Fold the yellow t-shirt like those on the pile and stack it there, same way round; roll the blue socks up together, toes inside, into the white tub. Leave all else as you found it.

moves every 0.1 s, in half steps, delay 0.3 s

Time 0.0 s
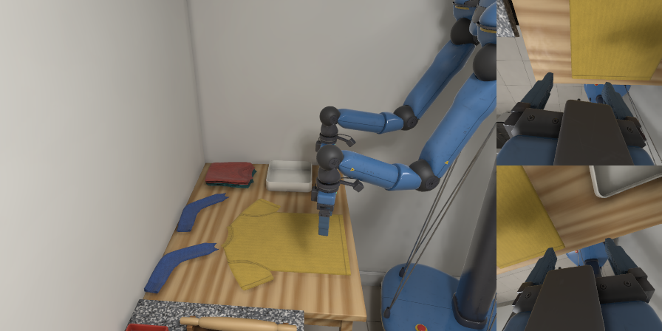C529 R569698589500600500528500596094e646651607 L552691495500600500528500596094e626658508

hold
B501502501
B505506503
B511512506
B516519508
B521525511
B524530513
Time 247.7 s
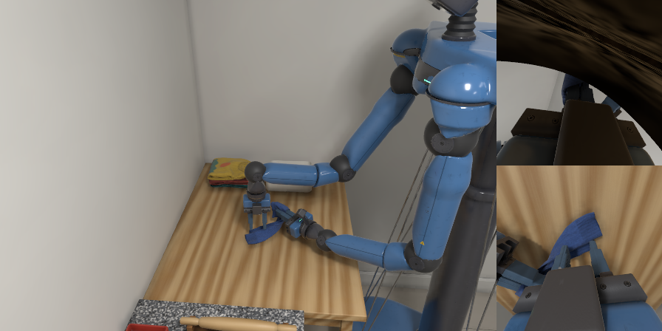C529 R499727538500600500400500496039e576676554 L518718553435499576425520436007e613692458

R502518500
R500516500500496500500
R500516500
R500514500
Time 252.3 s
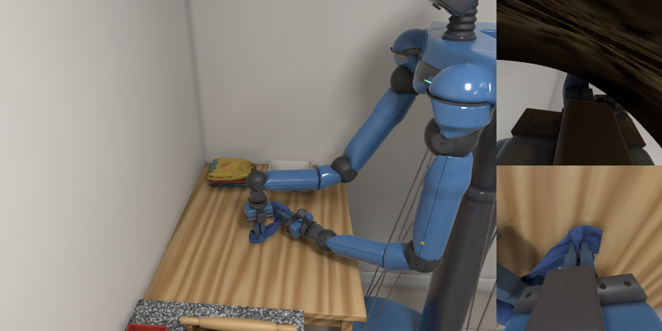C529 R499735538500600500404500472010e577677554 L519718553435499576425520436007e613692458

hold
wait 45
R498494500500502500500 L498500500498500502500
R496484498 L496498500498500504500
R494480497500504500500 L496498500496500504500
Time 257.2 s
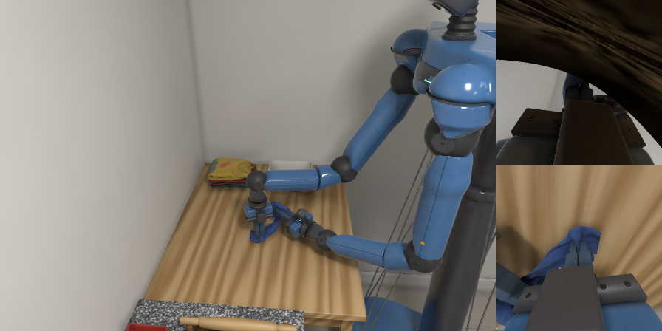C529 R499735538500600500404500472006e577677554 L519718553435499576425519436007e613692458

R493480495500508500500 L498498500495500507500
R493478495500510500500 L498496498495500507500
R494478497500510500500 L496496498495498507500
R494476497500510500500 L496496500493498509500
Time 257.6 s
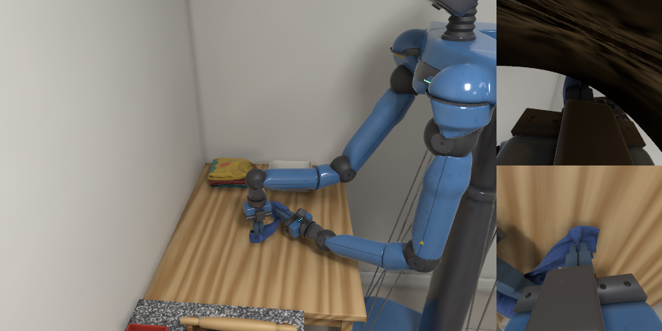C529 R498732538500600500403500474006e577676554 L518718553435499576425517436007e613692458

R493476495498514500500 L496496500491498511500
R491474493498518500500 L494494499491498511500
R491472493500524500500 L492494499489498513500
R493470493500528502500 L490494497488498516500
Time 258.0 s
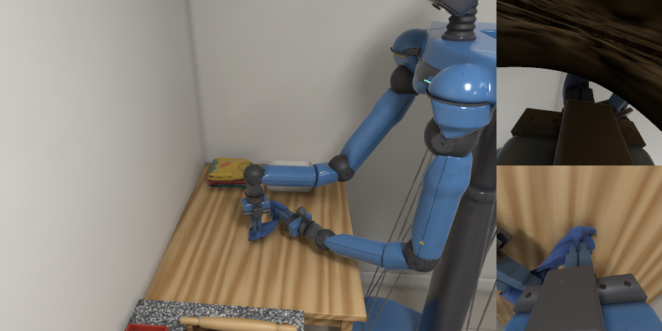C529 R497727537500600500402500481006e575675554 L517717553435498576425509435007e612692459

R493470493498530502500 L490494497488498516500
R493470493498532500500 L490494499486498516500
R493470493498536500500 L490494499486498516500
R493470495498536500500 L490494497486496518500
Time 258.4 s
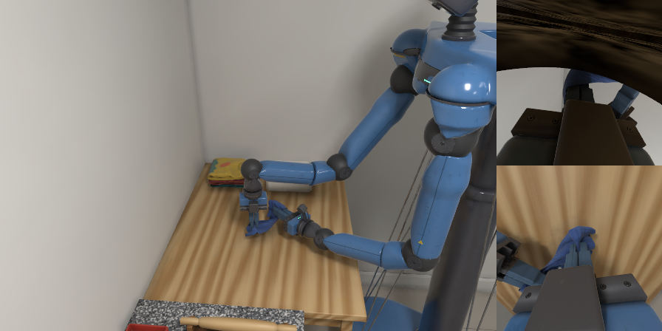C529 R495721535499600500400499499006e573673553 L515716552434497575425496434007e612692459

R493472495498536502500 L490494497484496518500
R495472495498534502500 L490494497484498516500
R495474495498532500500 L490496497486498516500
R494476497496534500500 L490496497486496516500
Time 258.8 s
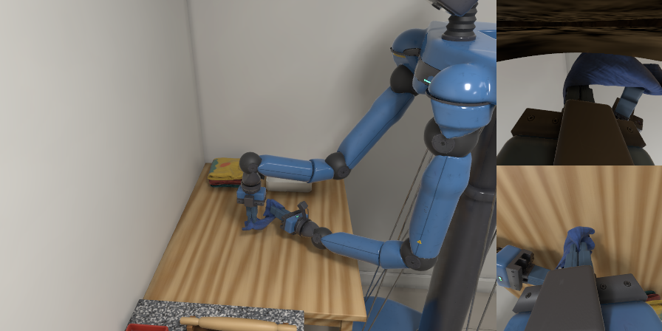C529 R493714534499600498403499525006e571672552 L513714552432497574428479433007e611692460

R496476496496534500500 L490496497484496518500
R496476496496534500500 L488494497484498518500
R494476497496534502500 L488496497484498518500
R496478498496534502500 L488496497482496518500
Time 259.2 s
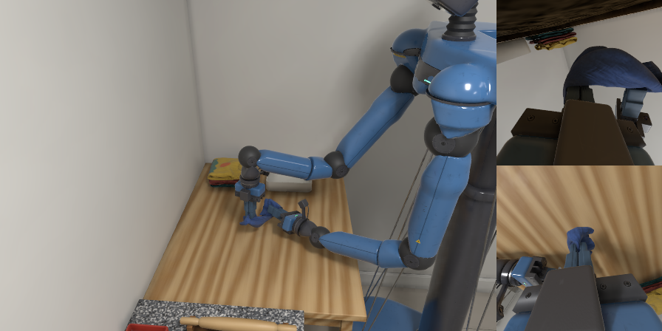C529 R492709533497600497413499550006e569670552 L510714551431497572434462435007e610692461

R496478498494536501500 L488494497482496518500
R496478496494536501500 L488494497482496518500
R496480496494534501500 L487496495482496518500
R496482498494534501500 L489496495484496516500
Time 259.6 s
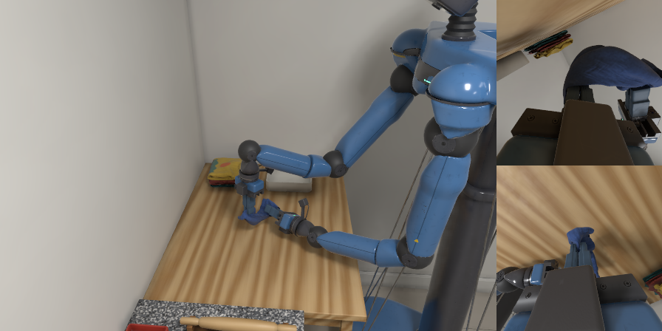C529 R491703532495600495429500571006e568670552 L508713551430496571442445440007e609692462

R494482501494536501500 L490496497484498516500
R496484498494534501500 L488496497484498516500
R496486498494534501500 L488498497486496514500
R496486500494534501500 L490498497486496514500
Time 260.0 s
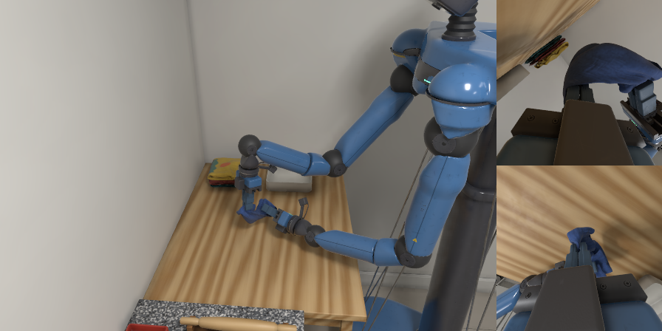C529 R490699532492599492451503587006e568669552 L505712550429496570452430447007e608691462

R496486500494534501500 L490498499486498514500
R496488498494534499500 L490500497486498514500
R496488498492536499500 L490500497486498514500
R496488498492536499500 L490498497485496512500
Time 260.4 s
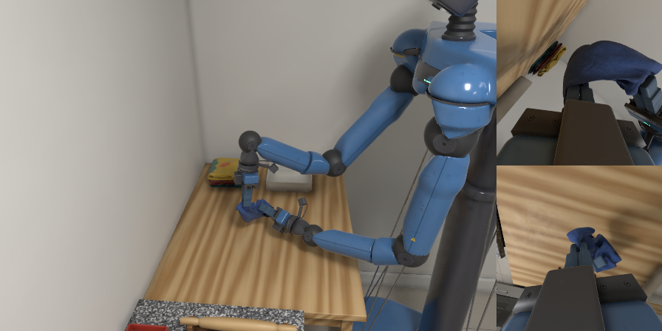C529 R489696532489599490476507597005e567669552 L502711549427496569462419455007e606691463

R496488498492536499500 L488498497485496512500
R494488499492534499500 L490498497487498512500
R494490501492534499500 L490498497487498512500
R496490498492532499500 L490498497487498512500
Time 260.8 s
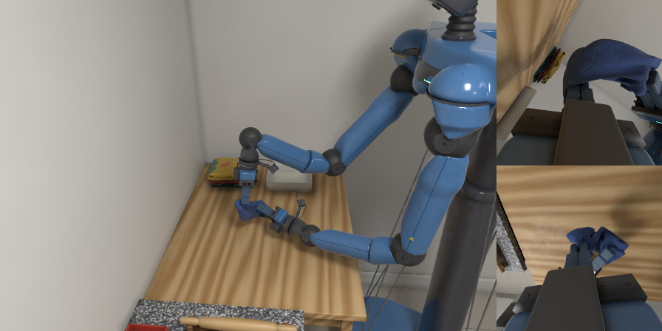C529 R488693531487598488503513599005e567668553 L500711549426496568472411464007e605691464

R496490498492530499500 L490498497489498509500
R496490498492528499500 L492500497491498507500
R498492498494526499500 L494500499491498507500
R498494500494522499500 L496500498493498507500
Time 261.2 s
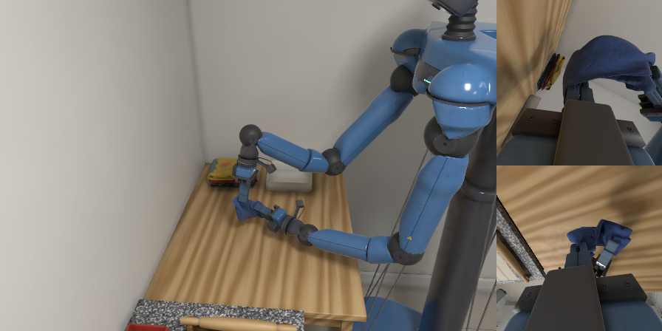C529 R487691531485598485529518594005e566668553 L497711548426496567481406473007e603691465

R498494500494520499500 L496498498495498505500
R500494500496518498500 L496498498496500504500
R500494500498516498500 L496500498496500504500
R500496500496514498500 L496500498496500502500
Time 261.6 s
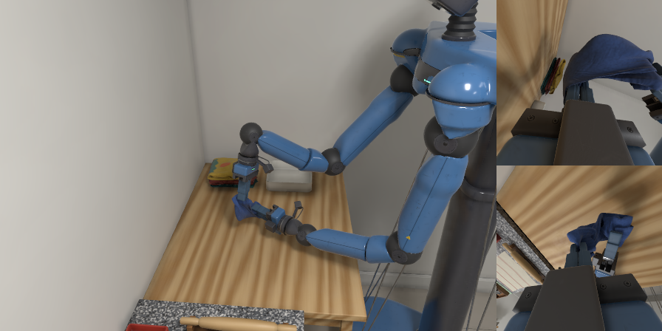C529 R486689531483597483547523585005e566668554 L495711548425496566487403479007e602691465

R500496500496514498500 L498498500496500502500
R500496502498512498500 L498500500
R500496500498510498500 L498500500498498502500
R498496500498510500500
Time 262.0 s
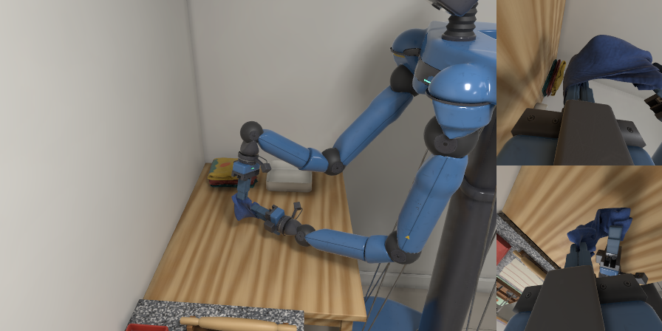C529 R486688531482597483557525578005e566668554 L494711548425496566489402482007e602691466

R498496500498508500500 L500500500498500500500
hold
hold
hold
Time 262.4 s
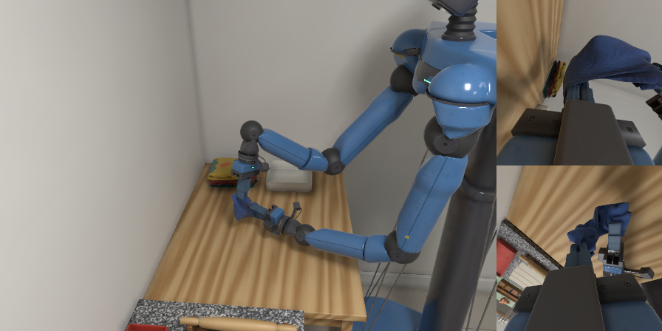C529 R486688531481597483564525572005e566668554 L494711548424496565491402484007e602691466

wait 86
R505498505496500500500 L500500500504500498500
R509494511494500501500 L500500498507500495500
R514492518494500501500 L498500500511500491500
R517490522494500503500 L498500500515500488500
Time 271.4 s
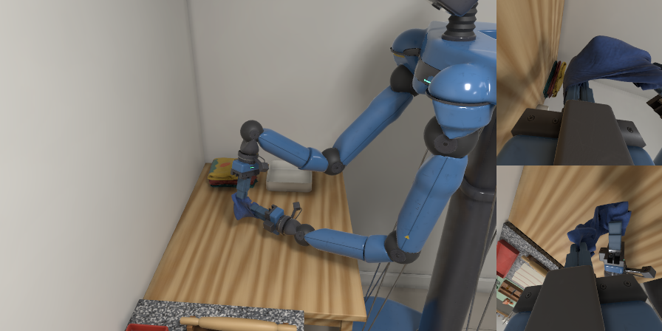C529 R485688531481597483565526571005e566668554 L494711548425496566491402484007e602691466

R514492518495500505500 L498498500514500486500
R512496517495500507500 L496498498514500486500
R512498515493500507500 L496500498514500486500
R510500515493500505500 L498500498515500488500
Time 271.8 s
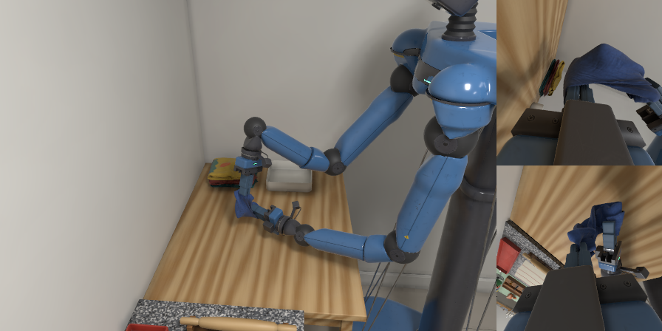C529 R488686535480595478565530570005e568670557 L493711548424496565485404476007e601691466

R510500517495500505500 L498500500517500488500
R510502517495500505500 L496500500516500486500
R510504517495500505500 L496498500514500486500
R510504515495498507500 L498498498515500488500
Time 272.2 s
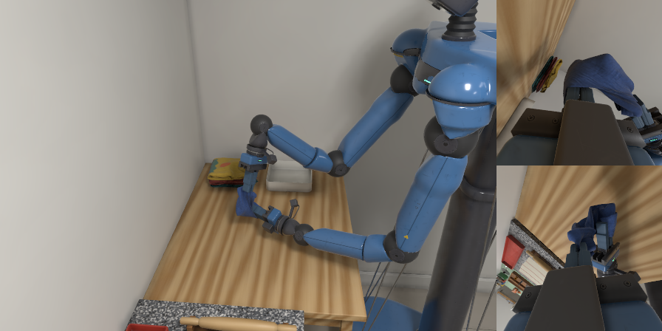C529 R491686539475593474563536569005e572674560 L493711547424496565475409466007e601690466

R510506515495498507500 L498500498515500488500
R510506517495500505500 L496500498514500486500
R510508517495500505500 L496498500514500486500
R510510517493500507500 L496498500515500488500
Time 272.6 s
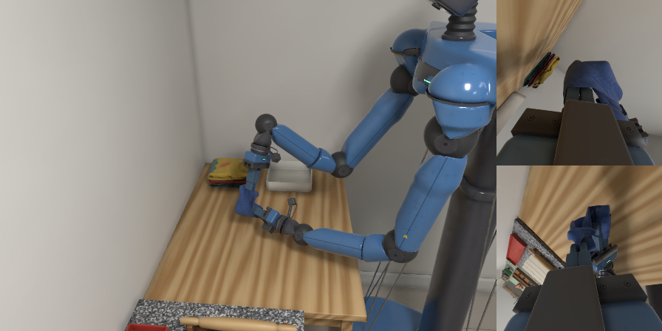C529 R493687542472591470561541568005e577677563 L492711547424497565466417455007e600690467

R510512517493500507500 L498500500517502488500
R510512515495500505500 L498500498517500488500
R510514515495500505500 L496500498514500486500
R508512515495500507500 L496500500514500486500
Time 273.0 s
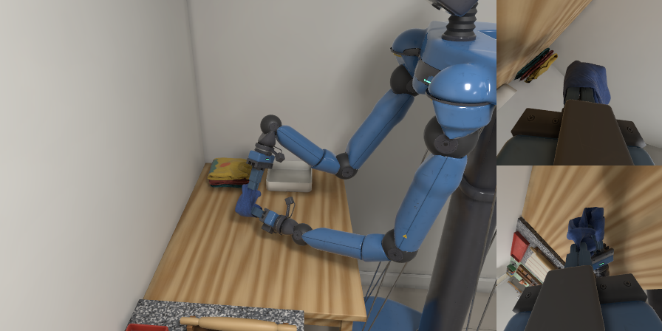C529 R495689546468588466558547566005e581680565 L491711547423497564458427447007e600690467

R508514513495500505500 L496498500515500488500
R505512511495498505500 L498500500515500488500
R503512510495498507500 L498500498514500486500
R501510506495500507500 L498500498516500486500
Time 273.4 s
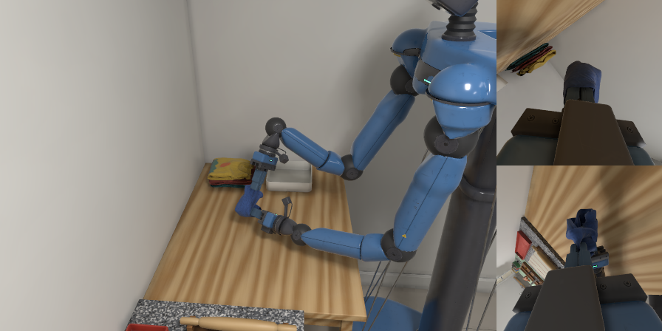C529 R497692549464585462556552564005e587683567 L490711547423497564451438438007e599690467

R500512504495500505500 L496500498517500488500
R501512506495500505500 L496500498515500488500
R500510504495500505500 L498498498511500491500
R500506502496500504500 L498498500507500493500
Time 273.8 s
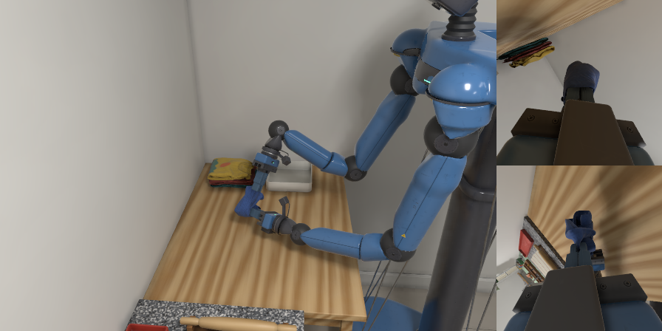C529 R498694551461582458553557562005e591684569 L489711547423497564445451432007e599690467

R500502502498500502500 L500500500505500495500
hold
hold
hold
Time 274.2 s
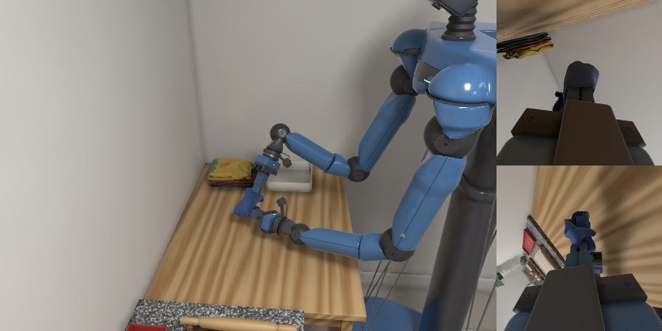C529 R498697552458579455551561560005e594685569 L489711547423497564442462428007e598690468

hold
hold
hold
hold
hold
R500500500
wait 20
R504502504498500500500 L500500500496500502500
R509504505 L500500500493500505500
R511510507496500502500 L500498498489500509500
R513518507495500505500 L500498498486500514500
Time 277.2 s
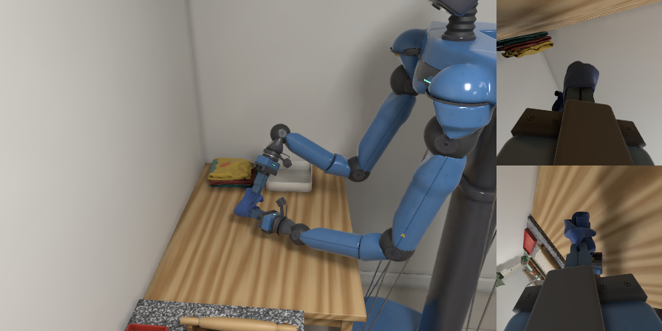C529 R498697552458579455551561560005e594685569 L489711547423497564442463428007e598690468

R513524505493500505500 L500500500482500516500
R510524501493500505500 L500500500480498516500
R506526501494498503500 L500498500480498516500
R504526500494498503500 L500498500480500516500
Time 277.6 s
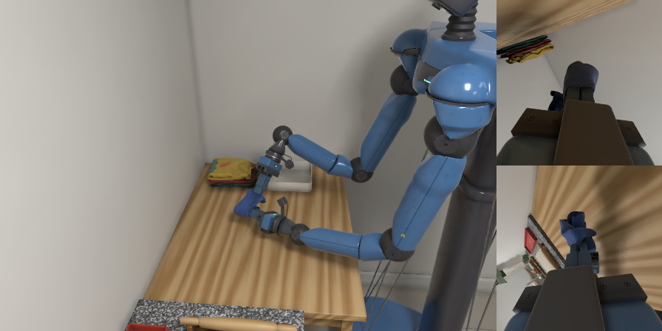C529 R500700554457577453550564558005e597687570 L489711547423497564445453431007e598690468

R502524496495500505500 L500500500482500514500
R499520494495500505500 L500500500487500512500
R497514494496500502500 L502498500491500507500
R498510496498500500510 L500498500495500505500
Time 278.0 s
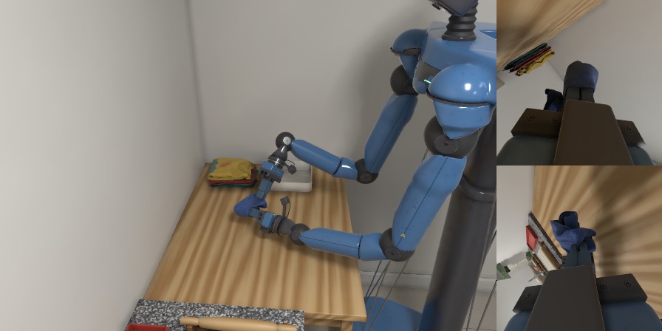C529 R501705554455573449548568556005e602688570 L489711547423497564452436440007e598690468

R500504498500500500504 L500500500
R500500498500500500509
hold
R500498500500500500505
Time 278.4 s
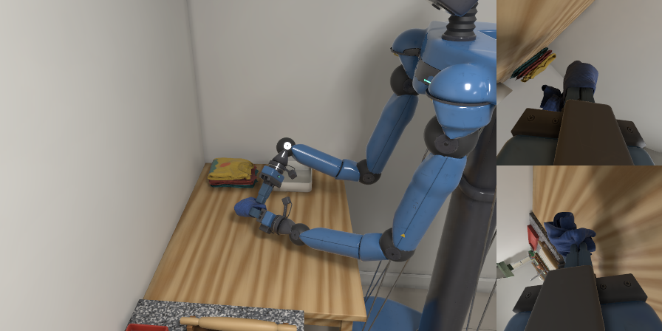C529 R501709553454571446546571553005e604689569 L489711547423497564457428445007e598690468

hold
R500498500500500500508
R500496502
R500494502500500500510
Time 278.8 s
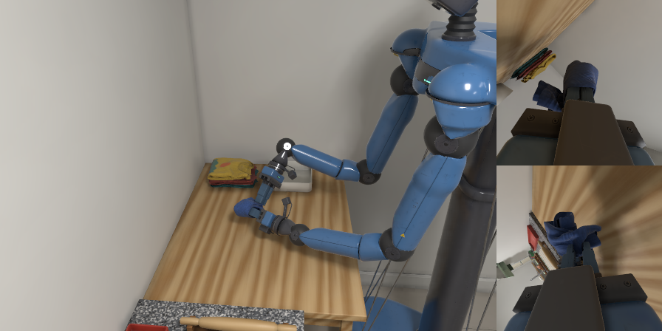C529 R501709553454571447546571554020e604689569 L489711547423497564457428445007e598690468

R498494504
R498492504500500500511
R496492504
R495490505500500500513
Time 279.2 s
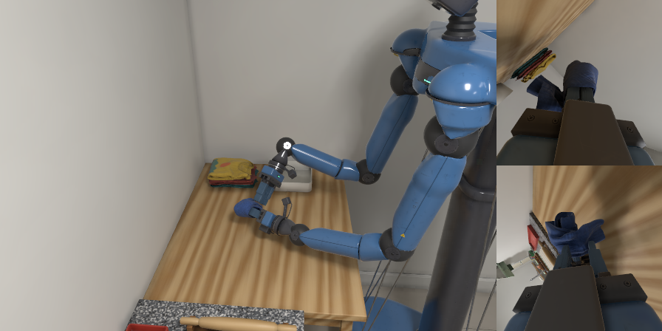C529 R501708553454571447546571554039e603689569 L489711547423497564457428445007e598690468

R491490507
R489490507500500500513
R489492505
R489492505500500500510
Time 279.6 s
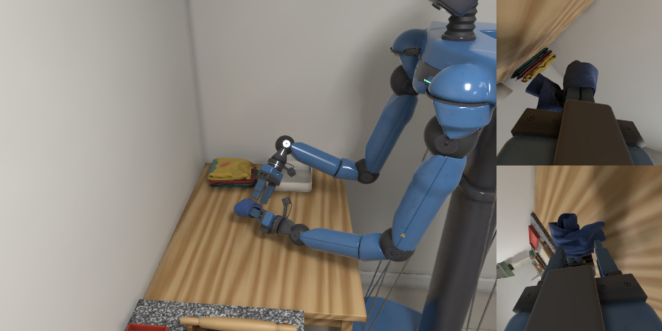C529 R500707554454571446546571554063e602688570 L489711547423497564457428445007e598690468

R489494505
R492496503
R496498502
hold
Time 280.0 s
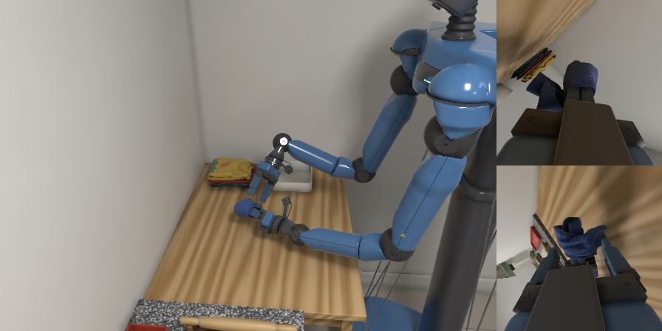C529 R497705555454571446546571554086e599687571 L489711547423497564457428445007e598690468

hold
hold
hold
hold
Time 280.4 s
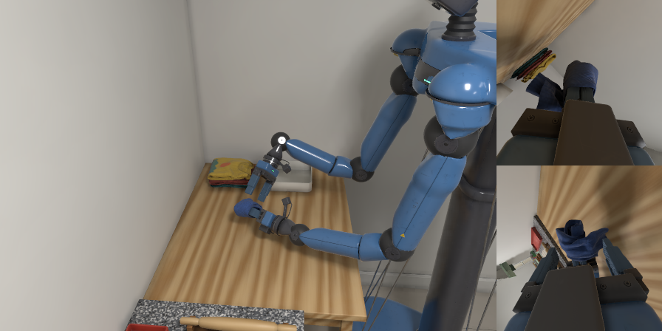C529 R496704556454571446546571553086e598687571 L489711547423497564457428445007e598690468

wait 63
R497500494500500500504
R495502491500500500507
R492504487 L500500500504500498500
R492506483 L500500500505500495500
R492510481 L500498500509500493500
R492512481 L500498500513500488500
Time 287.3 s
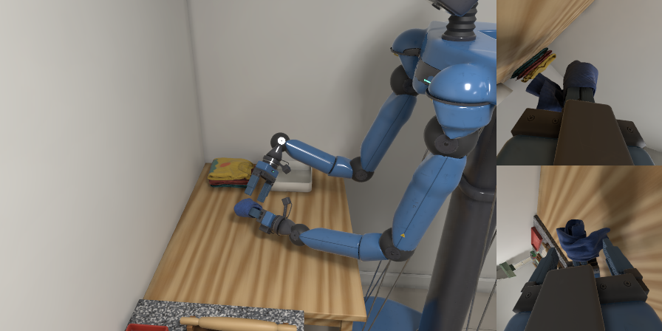C529 R495705555454571446546571554092e597687571 L489711547423497564457428445007e598690468

R490514483 L502500500514500486500
R488516483500500500495 L502500500516500486500
R488516483 L500500500518500486500
R488516485500500500489 L500500500518500486500
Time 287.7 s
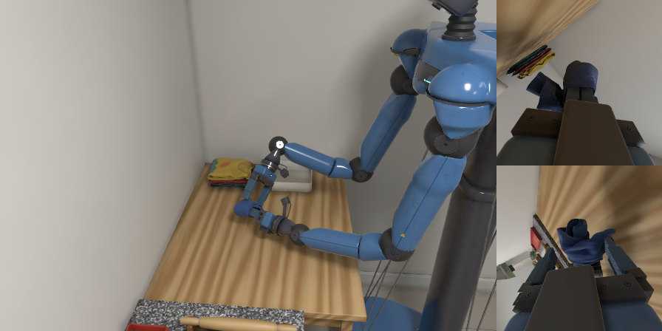C529 R493707551454571446546571554093e596687570 L489711547423497564453435440007e598690468

R488514487 L500500500516502486500
R491512489500500500482 L500498500516502486500
R493508491 L500498500515500488500
R495506493500500500493 L500500500511500491500
